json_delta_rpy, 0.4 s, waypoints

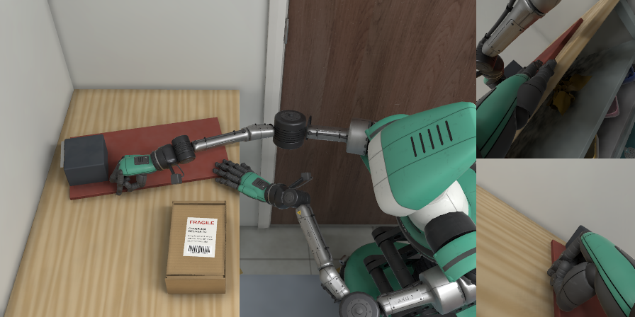R 941 -306 830, 53 4 -85, 84 -15 52, 0, tips 21 44 80, 17 47 124, 6 44 75, -10 40 66, -22 38 60. L 599 -255 766, 35 -34 -87, -49 73 -48, 33, tips 56 -104 75, 27 -147 92, 5 -156 98, -18 -147 95, -39 -122 85. Base. Camera 885 689 2024, -19 -64 -75, -96 28 0

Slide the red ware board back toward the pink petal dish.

{"right": {"position": {"x": -0.8, "y": -26.0, "z": -1.5}, "rotation": {"roll": -0.4, "pitch": 0.2, "yaw": -2.4}, "thumb": {"thumb_x": -0.6, "thumb_y": -0.3, "thumb_z": 0.3}, "index": {"index_x": -3.9, "index_y": 14.2, "index_z": 2.9}, "middle": {"middle_x": 0.0, "middle_y": 0.0, "middle_z": -0.1}, "ring": {"ring_x": 0.0, "ring_y": 0.0, "ring_z": -0.1}, "little": {"little_x": 0.0, "little_y": 0.0, "little_z": -0.1}}, "left": {"position": {"x": 1.2, "y": 0.6, "z": -15.2}, "rotation": {"roll": 2.4, "pitch": 1.6, "yaw": 0.5}, "grip": 0.18, "thumb": {"thumb_x": 0.1, "thumb_y": 0.0, "thumb_z": -0.4}, "index": {"index_x": 0.1, "index_y": 15.3, "index_z": 15.9}, "middle": {"middle_x": -1.5, "middle_y": 11.6, "middle_z": 12.3}, "ring": {"ring_x": 0.0, "ring_y": 7.3, "ring_z": 7.4}, "little": {"little_x": -0.3, "little_y": 0.5, "little_z": 0.5}}, "base": {"forward": -0.1, "left": 0.0, "turn_left": 0.0}}
